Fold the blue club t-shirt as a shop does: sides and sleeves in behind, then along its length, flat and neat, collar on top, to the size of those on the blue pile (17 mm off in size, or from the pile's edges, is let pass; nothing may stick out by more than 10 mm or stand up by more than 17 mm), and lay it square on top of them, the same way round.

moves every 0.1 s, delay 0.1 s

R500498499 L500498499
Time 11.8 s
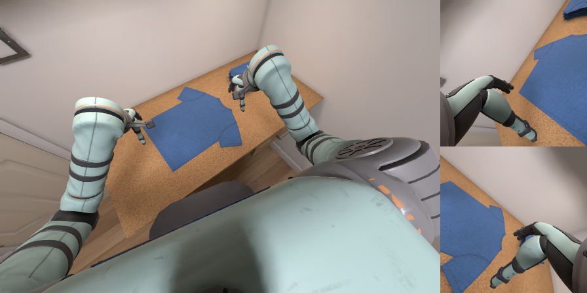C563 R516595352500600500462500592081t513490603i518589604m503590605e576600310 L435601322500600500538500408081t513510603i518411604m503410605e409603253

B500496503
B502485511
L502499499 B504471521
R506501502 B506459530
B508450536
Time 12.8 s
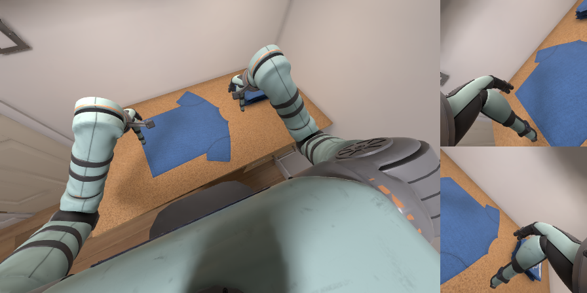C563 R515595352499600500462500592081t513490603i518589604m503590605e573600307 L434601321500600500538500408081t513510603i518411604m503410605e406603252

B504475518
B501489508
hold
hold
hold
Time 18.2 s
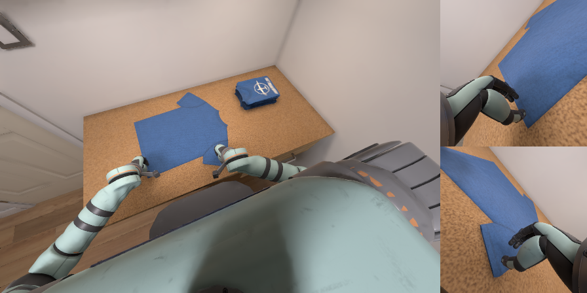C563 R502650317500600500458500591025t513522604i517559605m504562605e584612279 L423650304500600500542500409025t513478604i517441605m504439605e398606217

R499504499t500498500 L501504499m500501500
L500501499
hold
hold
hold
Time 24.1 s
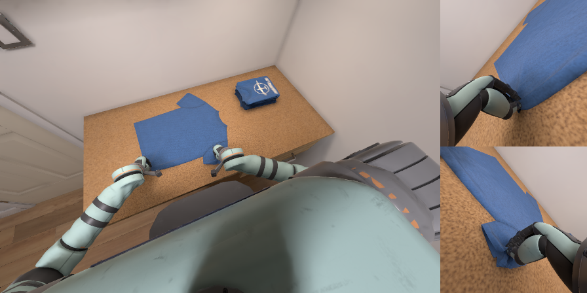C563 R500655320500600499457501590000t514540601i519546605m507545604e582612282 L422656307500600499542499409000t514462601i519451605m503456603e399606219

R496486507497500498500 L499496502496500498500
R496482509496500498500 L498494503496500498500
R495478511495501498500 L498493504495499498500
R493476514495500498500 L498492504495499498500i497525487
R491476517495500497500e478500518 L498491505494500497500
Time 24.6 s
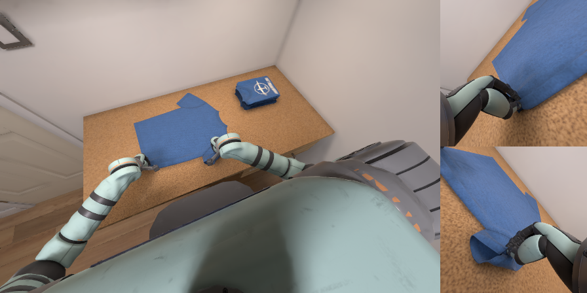C563 R497646325504600491458510590000t514540601i519547605m507545604e577613285 L421654308504600491543491410000t514462601i519451605m503456603e399606222

R491476519494500497500 L497492506494500497500
R490477521494500497500 L497492506494500497500m501509495
R489480522495500497500 L497493506494500497500t504471482
R489482523495500497500 L497493506494500498500
R489485523494500497500 L497494506494500498500
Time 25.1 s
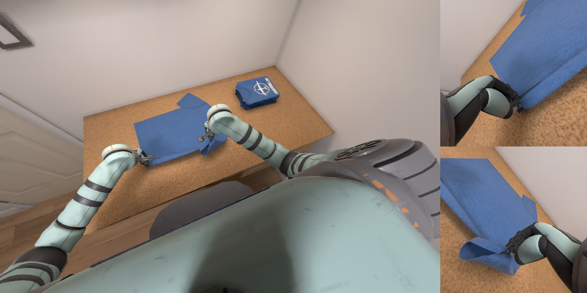C563 R492635337509598480458522588000t514540601i519547605m507545604e563613295 L420650311509598480542478412000t514462602i519451605m505456604e398604229

R489489524494501497500 L497495507494500497500m499510494
R489494525495501497500 L497496508494500497500i497526486
R489498524495500497500 L497497507494500497500
R489502524495500497500 L497499506494500497500t503471481
R489506524495500498500 L497500507494500498500
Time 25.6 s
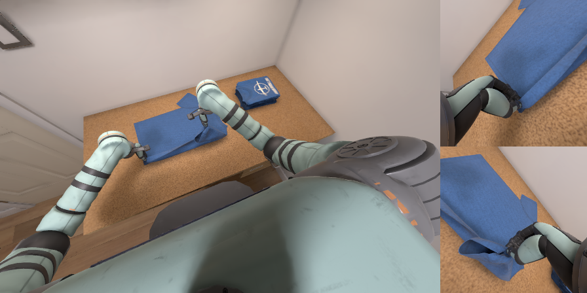C563 R485632350515594469461535585000t514540601i519547605m507545605e550607307 L418649315515594469540465415000t515461602i519450606m506456604e398602237

R490510523495500498500 L497500507495500498500
R490513522495500498500 L497501506495500497500
R491516520495500498500 L498502505494500497500
R492518519495500497500 L498503505494500497500
R492519518495500497500 L498503505494500498500
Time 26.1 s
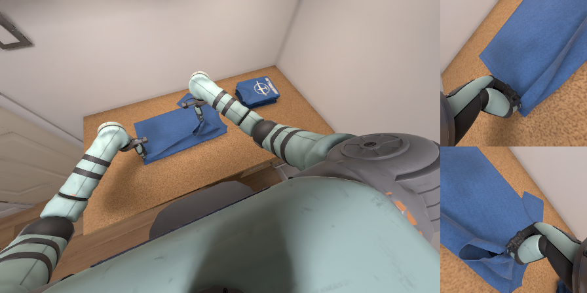C563 R480639362520589458463546580000t514541601i519547605m507545605e540598316 L417650318520589458538454420000t515461602i519450606m506456604e399600244

R493520516495500498500 L498504504495500498500
R495518512496500498500 L499503503496500498500
R496515509497500499500 L500502502496500498500
R497512507498500499500 L500502501497500498500
R499509505499500499500 L500502501497500499500
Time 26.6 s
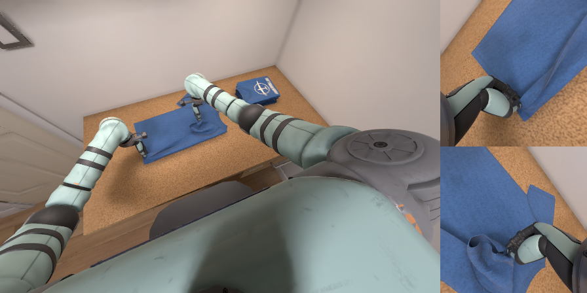C563 R476649369524583450465556575000t514541601i519547605m507545605e527586322 L416653320523583450536445425000t515461602i519450606m506456604e401598250

R500505503499500499500 L500501500
R500503501 L500500500499500500500
R501501500500500500500
hold
hold
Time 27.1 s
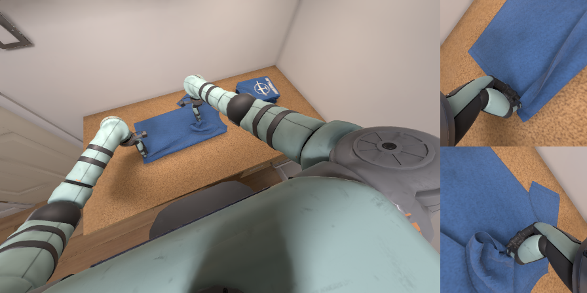C563 R476653371525582448466558574000t514541601i519547605m507545605e517577323 L415654321524582448535443426000t515461602i519450606m506456604e402598253

hold
hold
R501497499503500502500t504525484 L500498500503501501500
R500497500506500503500t502518490i497482491m497492495 L500498501506501502500t502479488i497520490m498508496
R501497499507500503500t500501499i498494497m497499498 L501497501507500503500t499496498i498508497m498500499
R502497500507500503500t499489503i498502500m498503500 L500497501507500503500t498508502i498501499m498496501
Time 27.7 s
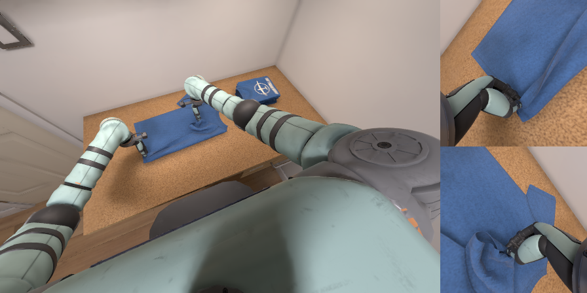C563 R475652372523585453464552577000t514541601i519547605m505546605e522582323 L415653321522585453536448423000t515462602i520450606m506455604e401598251

R501498500506500504500t499483504i499507500m499509501 L499498501507500503500t497515503i498495500m498490502
R500498500506501504500i499504500m499506501 L499498501507500503500t497512503i499498500m498492502
R500498501507500503500t500487502i500508501m499508501 L500498501507500503500t498512501i499493500m499490500
R500498501507500503500t500496500i500503500m500502500 L500497502507500503500t500503500i500499500m500498500
R500498501507500504500t500495500i500506500m500506500 L500497502507500503500t500505500i500494500m500495500
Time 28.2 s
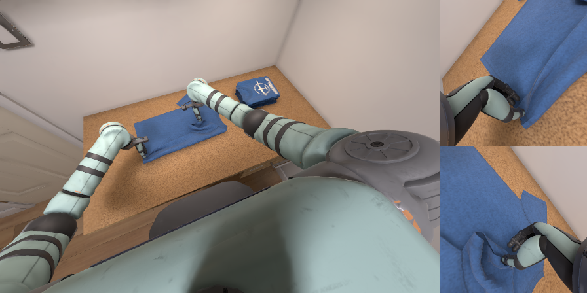C563 R475652373517592465461539584019t513523605i518555605m503555606e531590320 L414653323517592464538461416019t512477605i517446605m503445605e400600246

R500498501507500504500t500499500i500501500m500502500 L500498501507500503500t501501500i500498500m500499500
R499498503507500503500t500497500i500504500m500504500 L499497503507500503500t500504500i500495500m500496500
R498498504507500503500i500502500 L498497505507500503500t500501500i500498500m500499500
R498497505506500504500t500498500i500503500 L497497506507500503500t500503500i500497500m500497500
R498497506506500504500t500498500m500502500 L497497506507500503500
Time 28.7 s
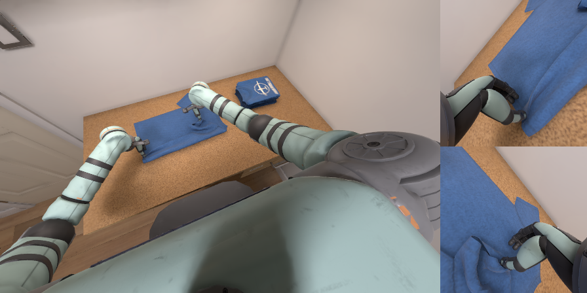C563 R473652376511597477459525588027t513520604i518559605m504559605e535594319 L413653326511597477540474412026t512480605i518441605m503441605e400601243

R498497506507500503500 L498497506507500503500
R498497506507500503500 L498497506507500504500i500499500
R498497506507500503500 L498497506507500504500t500501500
R497496506506500503500 L498497506506500503500
R497493507505500502500 L497493506505500502500
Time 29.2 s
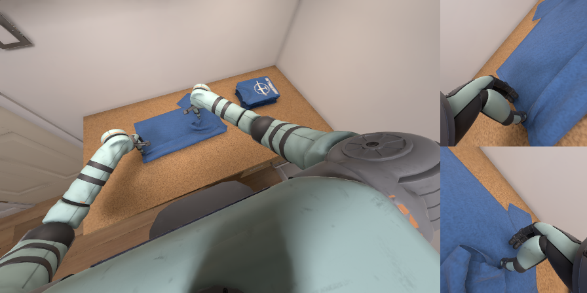C563 R471651380505599490458511590030t513518604i518561605m503561605e538595318 L411652330505599490541489410030t512482605i518439605m503439605e399602241

R497488508504500502500 L496488507504500501500
R497486508503500502500 L496486508503500501500
R497486508503500501500 L497485509502500501500
R497486507502500501500 L497485509502500501500
R497486507502500501500 L497486508503500502500
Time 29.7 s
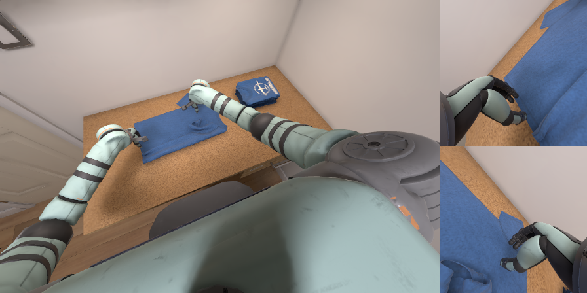C563 R469646385502600496458505591030t513518604i518561605m503561605e537594320 L409647334503600495542495409030t512482605i518439605m503439605e399600243

R497486508503500501500 L496485507503500502500
R497486508503500501500 L496485507503500501500
R498487506e498492507 L498487506
R499489504 L499489504
R499490503 L499490503e497494506
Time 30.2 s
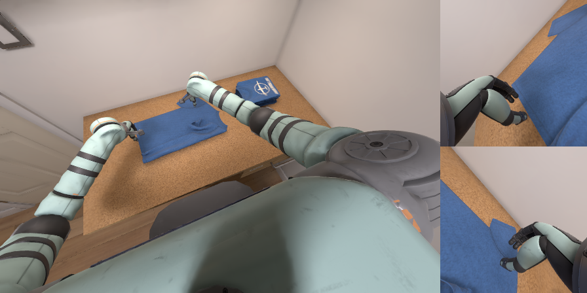C563 R467639390501600500458500591030t513518604i518561605m503561605e536590323 L407639339501600500542500409030t512482605i518439605m503439605e398598245

R499490503 L499491503
R499493501 L499494502
L500497500
hold
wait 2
R503499495
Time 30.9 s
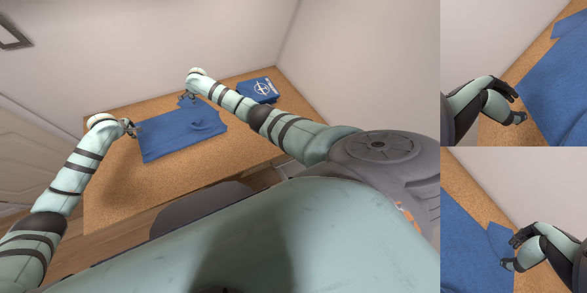C563 R466636391500600500458500591030t513518604i518561605m503561605e535588324 L406637340501600500542500409030t512482605i518439605m503439605e397597247

R506498491500499501500t500501500i500499500m500499500
R510497485501498501500
R515498478501497500500t500502500i500498500m500498500
R518499471500496500500t500506499i500496499m500498499
R521501467500496501500t500502500i500498500m500497500
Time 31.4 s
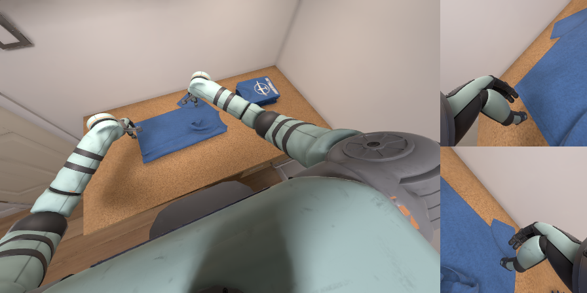C563 R471636384500600501455499589028t513519604i518560605m503560605e543594321 L406637340501600500542500409030t512482605i518439605m503439605e397597247

R521503467501495501500t500506499i500496499m500497499
R519505468501494501500t501514496i500491498m500494499
R517509471500494500500t500499500i500500501m500500501
R516511474500494500500t501506498i500496499m500497499e525507488
R513513478501494501500t499495502i500502501m500499500
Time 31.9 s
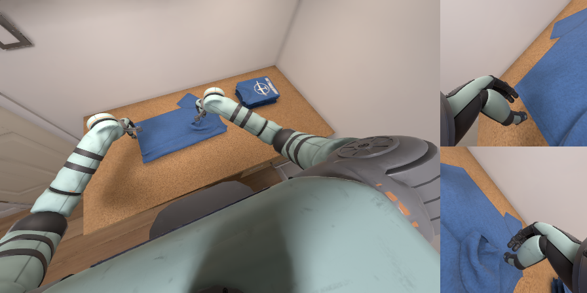C563 R480638369498600502448497585011t513530602i518552604m504555604e559604311 L406637340501600500542500409030t512482605i518439605m503439605e396597247

R511515482501494501500t500501500i500497499m500498499
R509517485500495500500t501512496i499491497m500495498
R507518488500495500500t500500501i500499501m500498501
R505516492501495501500t500503499i500499500m500499500
R503513495t499493503i501504502m500501502
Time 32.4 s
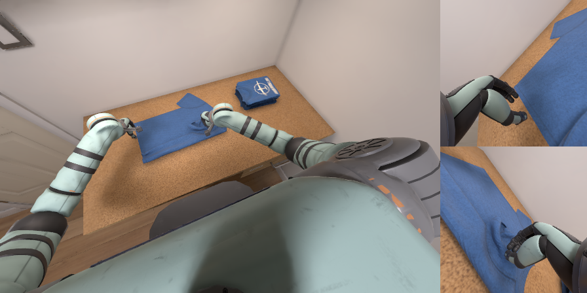C563 R486648358497600504438495578003t514534602i517547603m504551604e568606305 L406636341501600500542500409030t512482605i518439605m503439605e396597247

R501509497500498500500t500500501i500499500m500499500
R501506498t501510497i500493498m500496499
R501505499500499500500t500502500i500499500m500499500
R500506499t499495501i500503501
R500505499
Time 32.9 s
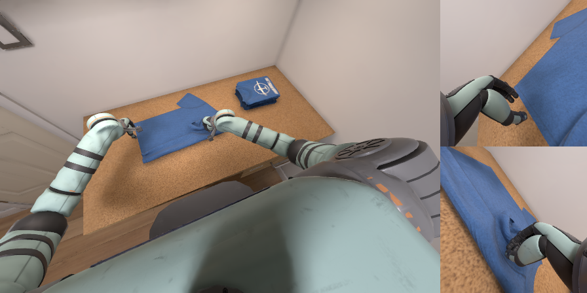C563 R487654357496600504435495576000t513535602i518546604m504549604e570607304 L406637341501600500542500409030t512482605i518439605m503439605e396597247

R500503499
R500502499t500497501
hold
Ri500502501m500501501
Rt501496502
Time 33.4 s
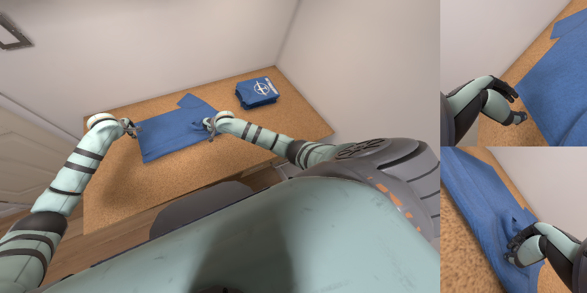C563 R487656357496600504435494576007t512530604i518550605m503550605e569607304 L406636341501600500542500409030t512482605i518439605m503439605e396597247

Rt501495502
R501501499m500502500
Rt501494501
Ri501502500
Rm500501501
Rt501493501
R501501499t501490501i500505500m500504501
R500500500t501489501
R499500501t501487501i500507500m500507500
R499500501t501488501m500506500
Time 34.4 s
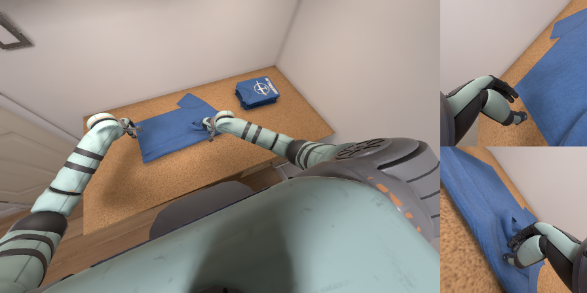C563 R487655358496600504435494576014t513527604i518554605m504553605e569607304 L406636341501600500542500409030t512482605i518439605m503439605e396597247

R499500501t501487501i500507500m500508500
Rt501488501
R500500500t501486500i499505500m500507500
R499500501m500505500
R499500501t501487500i499504500m500506500
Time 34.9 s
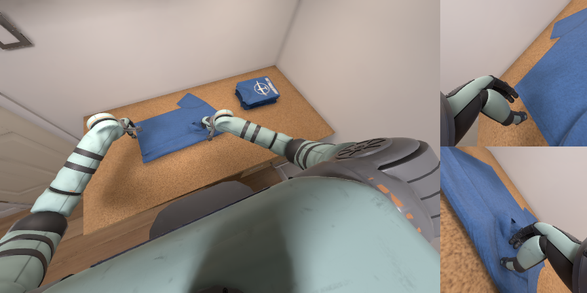C563 R486655358496600504435495576032t513518604i518562605m503562605e568607305 L406637341501600500542500409030t512482605i518439605m503439605e396597247

R499500501m500501500
R499500501t500489500i500506500m500501500
R500500501i501503500
R500500501t500490499i501502500m500503500
R499500501m500502500
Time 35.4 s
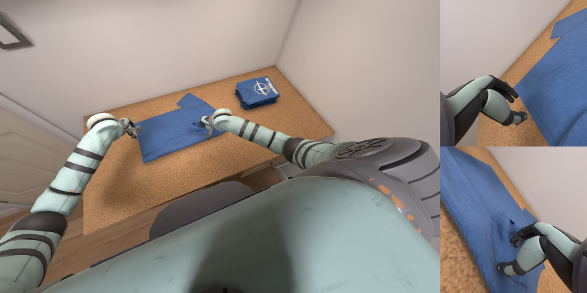C563 R485655360496600504435495576046t513508604i517568605m503566605e567606306 L406637341501600500542500409030t512482605i518439605m503439605e397597247

R499500501t500490499i500503500m500504500
R499500501t500493500
R499500501t500492500i500504500m500505500
R500499501
R500499501t500492499i500504500m500505500
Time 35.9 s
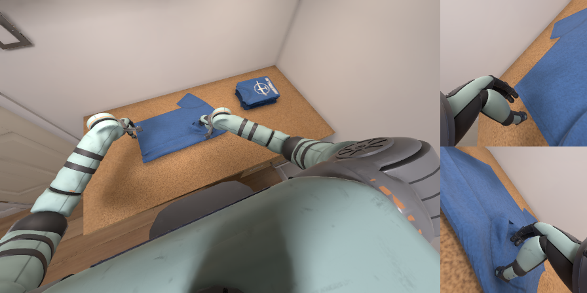C563 R484655361496600504435495576055t513502604i518570605m503570605e565606306 L406637341501600500542500409030t512482605i518439605m503439605e396597247

R499500501t500494499
R499500501t499493499i500505500m500505500
R499499501t499495500
R499499501t499494500i500505500m500505500
R500499502t500497500m500503500
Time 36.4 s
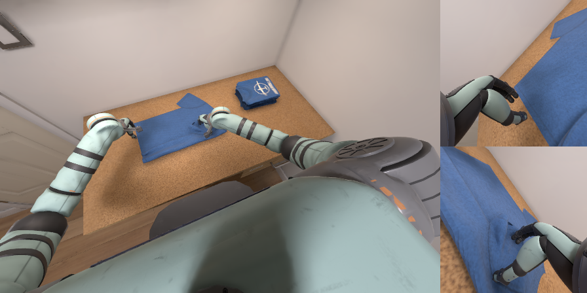C563 R483655362496600504435495576069t513496604i518577605m503577605e564606307 L406636341501600500542500409030t512482605i518439605m503439605e396597247

R500499502t500496499i500505500m500504500
R499499501t500498499m500503500
R499499501t499497499i500505500m500505500
R499499502t499499500
R498499502t499499500i500504500m500505500
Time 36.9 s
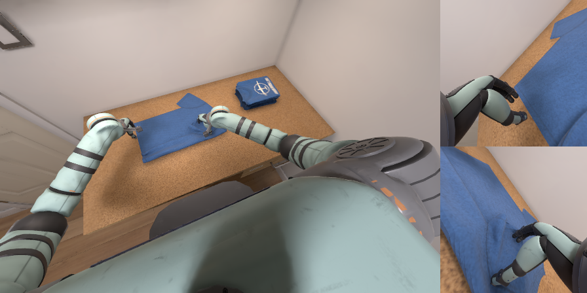C563 R482655363497600504435495576079t513491603i518583605m503582605e563605308 L406636341501600500542500409030t512482605i518439605m503439605e396597247

R498499501
R499498501t500501500i500503499m500504500
R499498501t500501500i500502499m500504500
R499499501
Rt500501500
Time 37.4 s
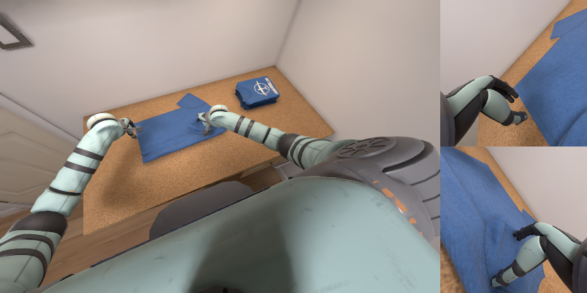C563 R481655364496600504435495576081t513490603i518586605m503588605e562605309 L406636341501600500542500409030t512482605i518439605m503439605e396597247

Rt501502501
Rt501503501
hold
Rt501504501
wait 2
Rt501503500
hold
Rt500502500
Rt500500499
hold
Rt500501500
R499497501498500498500t500501500
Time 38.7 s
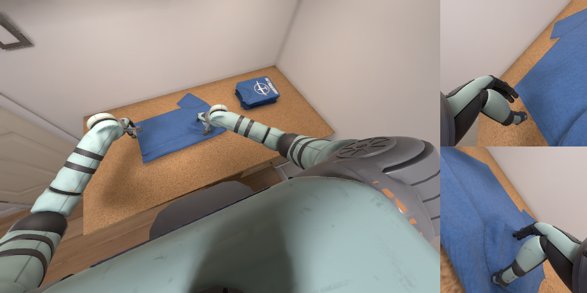C563 R481655364496600504435495576081t514493603i518586605m503590605e562605309 L406636341501600500542500409030t512482605i518439605m503439605e396597247

R498495502494500495500
R497494503493500494500t500499501
R497494503493500494500t499496501
R496496504495500495500t499496500
R495498505
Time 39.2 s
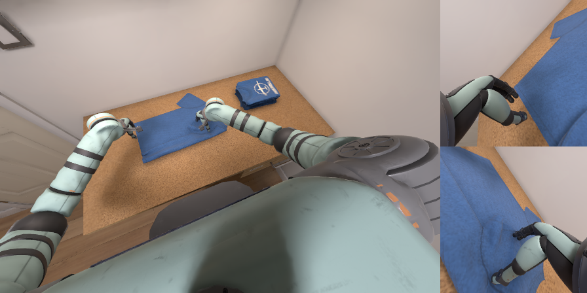C563 R480654365505600494435507575081t513492603i518586605m503590605e557602313 L406637341501600500542500409030t512482605i518439605m503439605e396597247

R495498506
R495498506
R495498506
R495499506
R494499506
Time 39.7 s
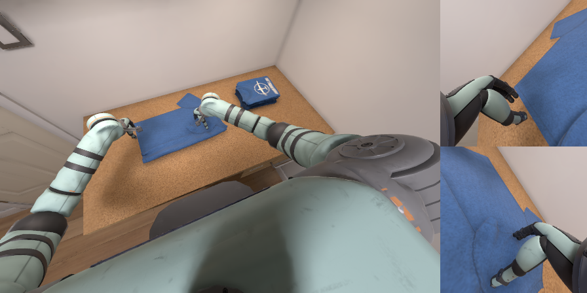C563 R477654369507599492435510575081t513490603i518586605m503590605e552600316 L406636340501600500542500409030t512482605i518439605m503439605e396597247

R494498506t500501501i500501500m500498500
R495494506500502501500i500502499m500499500
R495489507501503501500i500501500m500498500
R494488507501504501500
R494488506501505501500t500504501i500497501m500498500
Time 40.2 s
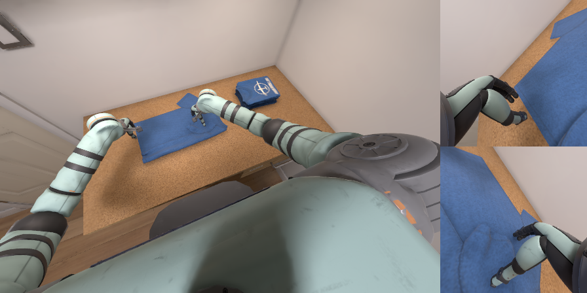C563 R473652373506600493437509577081t513491604i518587605m503588605e547598318 L406637340501600500542500409030t512482605i518439605m503439605e397597247

R495487507502505501500t500505501m500499500
R497487508502504501500t500511503i500494502m500497501
R498488509502504501500t500503500i500497500m500496500
R498489509502505501500t500508501i500496501m500497500
R497489509502505501500t500497499i500503499m500500499
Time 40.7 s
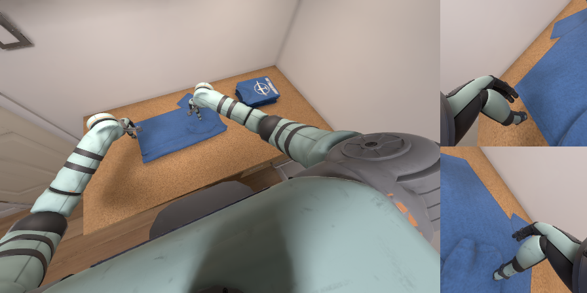C563 R471646378503600495444506582072t513499606i518582606m503585606e544595320 L406637340501600500542500409030t512482605i518439605m503439605e397597247

R497488509502504501500t500501499i500499499m500496500
R497488508501504501500m500495500
R497488508501505501500t500502499i500496499m500494500
R498488509502505501500t500504500i500496500m500495500
R498488509502504501500t500505500i500495500m500495500
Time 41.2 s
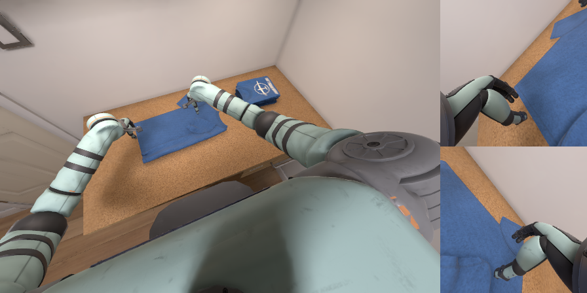C563 R469640383501600497451503587066t513501604i518579605m503579605e541593321 L406637340501600500542500409030t512482605i518439605m503439605e397597247

R498488509502504501500t500506500i500495500m500495500
R498489508502504501500t500505500i500494500m500495500
R498491506502503500500t500505500i500495500m500495500
R498493504t500505500i500495500m500495500
R498494504500500500500t500504500i500495500m500495500
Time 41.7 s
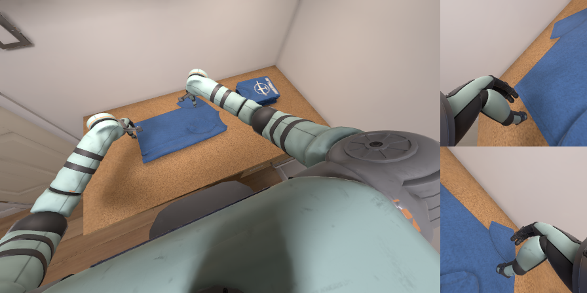C563 R467635388500600500458500591051t513508604i518571605m503571605e537590323 L406637340501600500542500409030t512482605i518439605m503439605e397597247

R499494504t500504500i500495500m500495500
R499495503t500504500i500495500m500495500
R499495503t500504500i500495500m500495500
Rt500504500i500496500m500496500
Rt500501500i500499500m500499500
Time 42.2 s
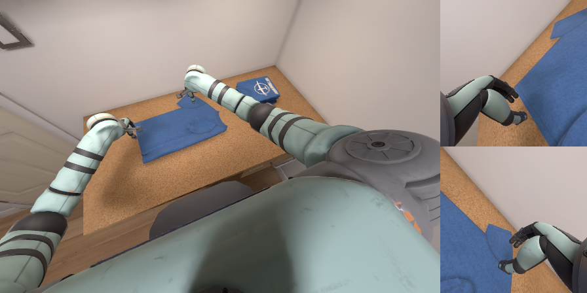C563 R466633391500600500458500591037t513514604i518564605m503564605e535587324 L406637340501600500542500409030t512482605i518439605m503439605e397597247

Rt501512498i500492498m500496499
R501498500t500502500i500499500m500499500
Rt500510498i500493499m500496499
Rt499496501i500503501m500501501
L500499501
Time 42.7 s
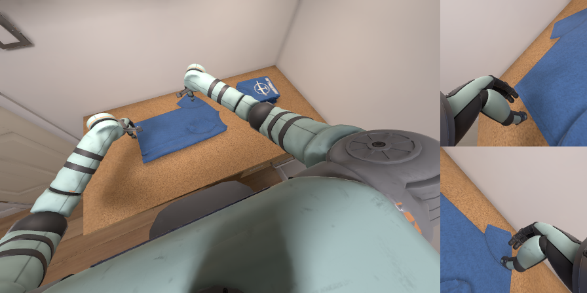C563 R466633391500600500458500591025t513521604i518558605m503560605e535587325 L406637340501600500542500409030t512482605i518439605m503439605e397597247

R501498500 L499499504
R500498503t500498500m500501500 L496499508
R499498505 L494499513
R499499507 L492500518
R499499508 L491500521500500501500
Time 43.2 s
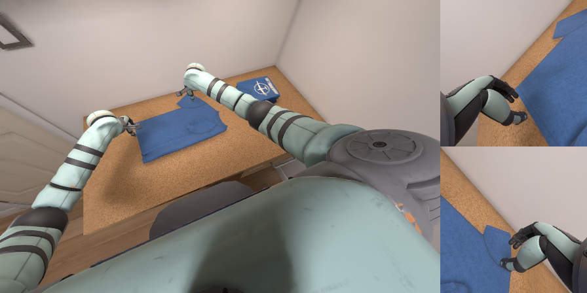C563 R465632393500600500458500591031t512518604i518561605m503561605e534586325 L404637344501600500542499409030t512482605i518439605m503439605e397595250

R498498508 L490501522
R498498508 L490501522
R498498508 L490500522
R499498508 L490500521
R499497507 L491500519
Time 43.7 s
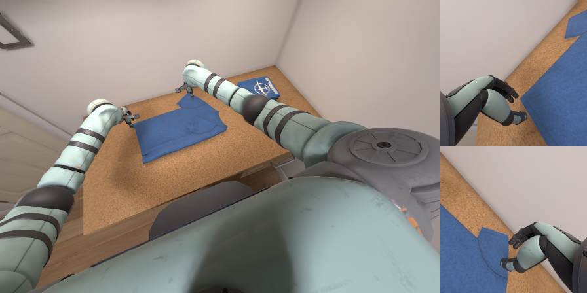C563 R464633398500600500458500591031t512518604i518561605m503561605e529581327 L398638357500600499542499409030t512482605i518439605m503439605e401590262

R499497505 L492499517
R500498503 L495499512
R501498502 L497499506
L499498502
hold
